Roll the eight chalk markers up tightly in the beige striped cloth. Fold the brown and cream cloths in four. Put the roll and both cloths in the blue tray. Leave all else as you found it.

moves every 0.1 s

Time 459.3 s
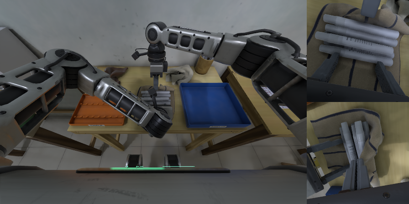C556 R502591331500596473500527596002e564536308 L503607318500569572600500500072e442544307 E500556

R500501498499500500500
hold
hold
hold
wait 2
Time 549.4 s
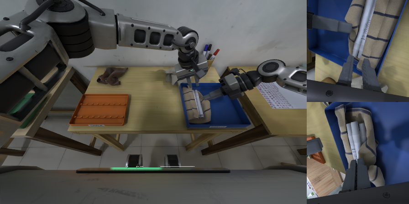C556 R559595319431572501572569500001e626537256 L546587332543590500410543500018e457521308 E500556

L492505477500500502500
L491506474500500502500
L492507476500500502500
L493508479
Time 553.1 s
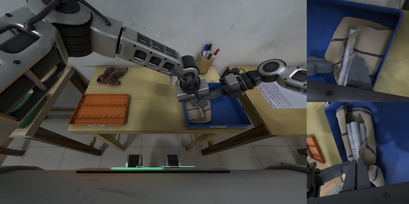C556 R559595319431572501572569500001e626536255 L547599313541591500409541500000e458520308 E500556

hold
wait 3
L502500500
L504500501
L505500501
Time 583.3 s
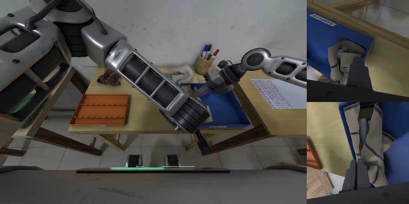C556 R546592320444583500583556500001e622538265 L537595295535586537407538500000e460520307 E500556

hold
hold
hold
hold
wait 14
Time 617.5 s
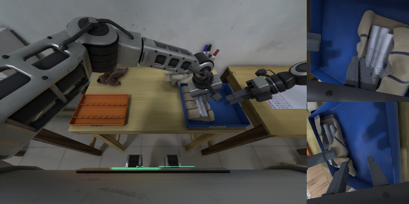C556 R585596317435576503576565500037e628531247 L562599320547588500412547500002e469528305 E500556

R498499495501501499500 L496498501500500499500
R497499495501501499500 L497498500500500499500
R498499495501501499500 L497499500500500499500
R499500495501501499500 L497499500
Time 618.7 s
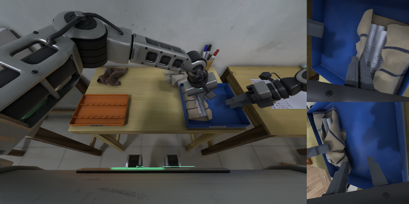C556 R582595311439579510579561499037e629527239 L558597320550586500414550500002e464526307 E500556

R497500496502501499500 L497498500500500499500
R497500496502501499500
R497500496501501498500 L498499501
R497500496501501498500 L498499500
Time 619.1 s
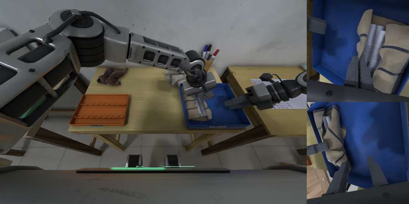C556 R581595309441580513580560499037e629526236 L557596320551586500414551500002e462526307 E500556

R497500496 L497498500500500499500
R496500495501501499500 L497498500
R496500496501501499500
R496500496502501498500 L498499500500500499500
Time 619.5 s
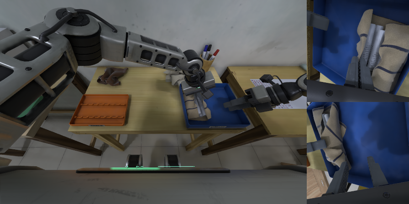C556 R579595307443580515581558499037e629525234 L556595320552585500415552500002e461525308 E500556

R496500495 L497499500
R496500495501501499500 L496499501
R496500496501501499500 L497499501500500499500
R496500496501501498500 L498499500
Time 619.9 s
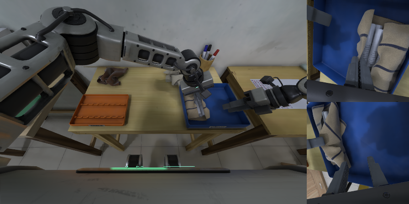C556 R577595305444581518583556499037e629523232 L555595320553585500415553500002e459525308 E500556

R496500495501501498500 L498499500
R496500495502501499500 L498499500500500499500
R496500495502501499500 L497499500
R496500496501501498500 L497499500
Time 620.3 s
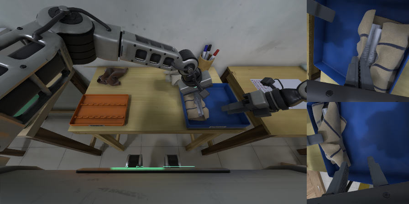C556 R576595303447582520584555499037e629522230 L554595320554584500416554500002e457525308 E500556

R497500496 L498498500
R496500496501500499500 L498499500500500499500
R497500496 L498499500
R497500496501501499500 L498499500
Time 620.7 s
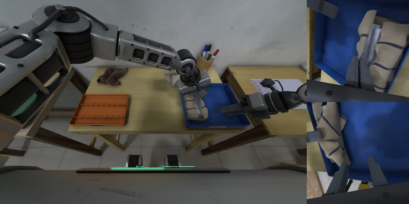C556 R574595302448583522585553500037e629521229 L553594320555584500416555500002e456525309 E500556

R497500497501501499500 L498499500
R497500497501501499500 L498499500
R497500497 L498499500
R497500496501500499500 L498499500500500499500
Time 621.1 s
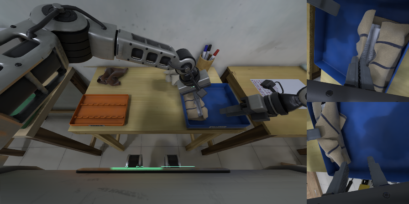C556 R573595300450583523586552499037e629520228 L552594320555584500416555500002e455524309 E500556

R497500496501500499500 L498499500
R497500497501501499500 L498499500
R497500497
R497500497501501500500 L499499500
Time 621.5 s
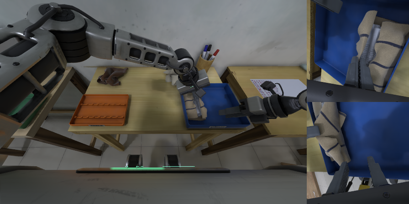C556 R572595299451584525586551499037e629519227 L552593320556583500417556500002e454524309 E500556

R498500498 L498499500
R499500499501500499500
hold
hold
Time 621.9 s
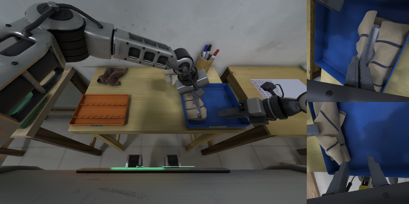C556 R571595298452584526587550499037e628519226 L551593320556583500417556500002e453524309 E500556

hold
hold
hold
hold
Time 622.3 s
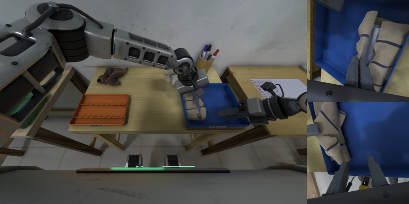C556 R571595298452584526587550499037e628519226 L551593320556583500417556500002e453524309 E500556

hold
hold
L500499500500500499500
L499498500500500498500
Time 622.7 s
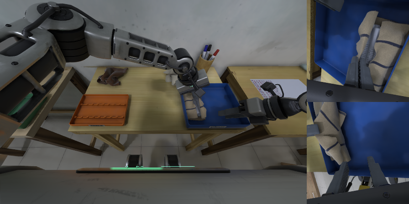C556 R571595298452584526587550499037e628519226 L551593320556583500417556500002e453524309 E500556

L498498500500500498500
L498498500500500498500
L498499500
L498499500500500499500
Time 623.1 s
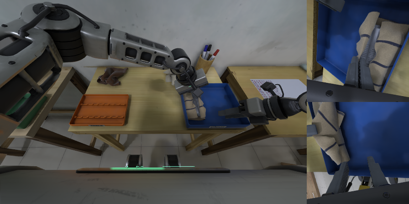C556 R571595298452584526587550499037e628519226 L550592320558581500419558500002e451524309 E500556

L498499500500500498500
hold
L498499500500500498500
hold
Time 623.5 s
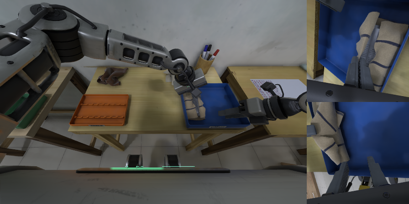C556 R571595298452584526587550499037e628519226 L550592320560580500420560500002e449524309 E500556

L498500500500500499500
L498500500500500498500
L498500500500500498500
L498500500500500498500
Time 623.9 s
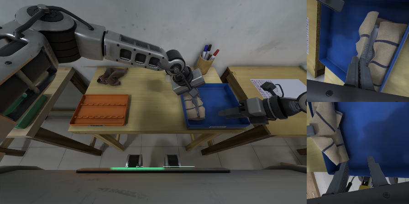C556 R571595298452584526587550499037e628519226 L549592320562578500422562500002e447525309 E500556

L498500500500500498500
L497501501500500498500
L498501501500500498500
L498501500500500498500
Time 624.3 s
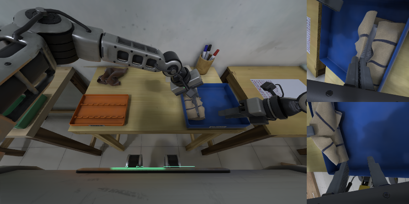C556 R571595298452584526587550499037e628519226 L548592321564577500423564500002e445526310 E500556

L498501500500500498500
L497502500500500498500
L498501500500500498500
L498501500500500498500
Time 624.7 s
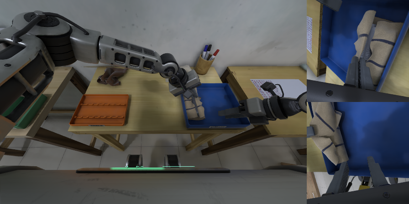C556 R571595298452584526587550499037e628519226 L547593321566575500425566500002e443527310 E500556

L498502500500500498500
L497502500500500498500
L497501500500500498500
L498501500500500498500
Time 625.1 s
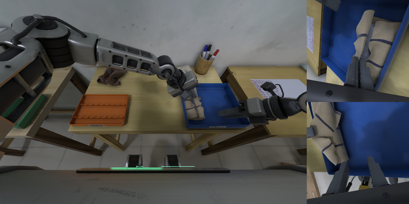C556 R571595298452584526587550499037e628519226 L546593320569573500427569500002e441529309 E500556

L498502500500500498500
L498502500500500498500
L497502500500500498500
L497502500500500498500
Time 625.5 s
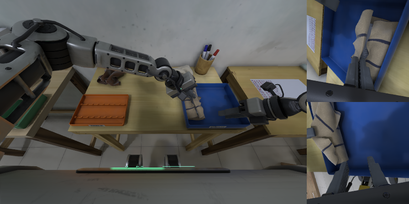C556 R571595298452584526587550499037e628519226 L545594320571571500429571500002e439530309 E500556

L498502500500500498500
L498501500
L498501500500500498500
L498502500500500498500
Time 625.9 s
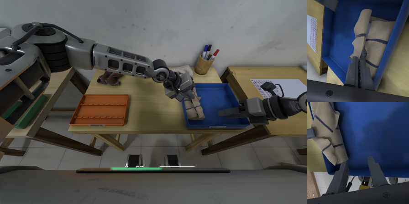C556 R571595298452584526587550499037e628519226 L544595320573569500431573500002e438532309 E500556

L498502500500500498500
L498501500500500498500
L498501500500500498500
L498501500500500498500
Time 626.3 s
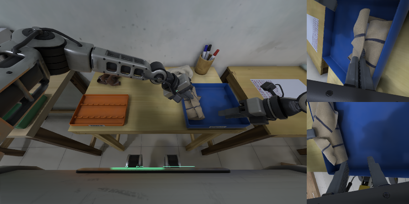C556 R571595298452584526587550499037e628519226 L543595320575567500433575500002e436534309 E500556

L499502500
L499502500500500499500
L498501500500500498500
L498501500
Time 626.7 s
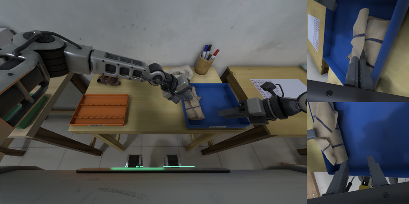C556 R571595298452584526587550499037e628519226 L543596320576565500435576500002e434535308 E500556

L499501500500500498500
L499501501
L499501501500500498500
L499501500
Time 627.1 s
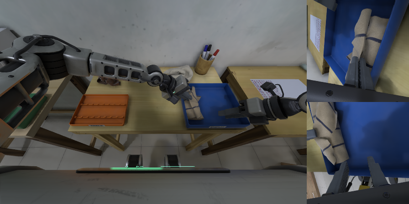C556 R571595298452584526587550499037e628519226 L542597321578563500437578500002e433537308 E500556

L499501500500500498500
L499502500
hold
hold
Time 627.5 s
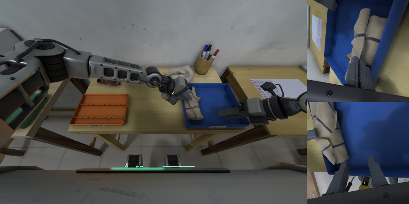C556 R571595298452584526587550499037e628519226 L542597321579561500439579500002e432539308 E500556

hold
hold
R498501511498498503503
R496502523495497506500
R495502530494496507495
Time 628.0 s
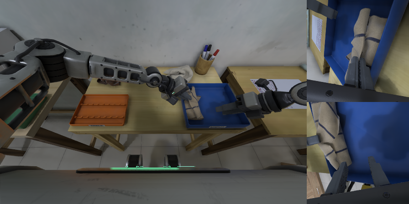C556 R570595303448582522584554500040e629522231 L542597321579562500438579500002e432539308 E500556

R495502529495496507500
R495502529495496507500
R495502529495496507500
R495502529495495507500e494515534
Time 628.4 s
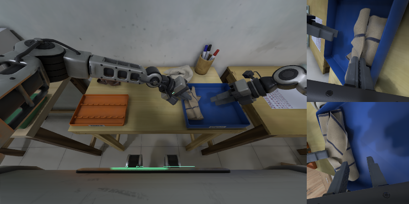C556 R568596317437577511577563500036e628531245 L542597321579562500438579500002e432538308 E500556

R496503528495495507500
R496502529495496507500
R495503526495497506500
R497501516497498504500
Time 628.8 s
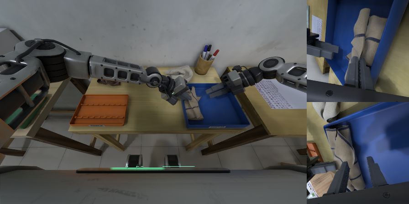C556 R568594324430571501571570500036e626534257 L544594317579562501438579499002e434535303 E500556

R499500506499499501500
hold
hold
hold
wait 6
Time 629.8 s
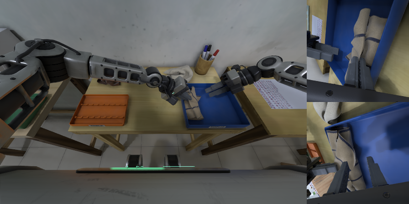C556 R567594325429571500571571500036e625535259 L544594317579562501438579499002e434535303 E500556

hold
hold
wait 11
R497501498500500501482
R494501497
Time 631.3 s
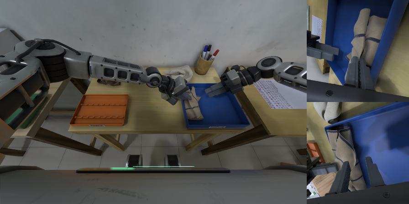C556 R567594325429570500570571500018e625535259 L544594317579562501438579499002e434535303 E500556

R493502496500500501500
R493502496500500502500
R493502497
R494502499500500501500
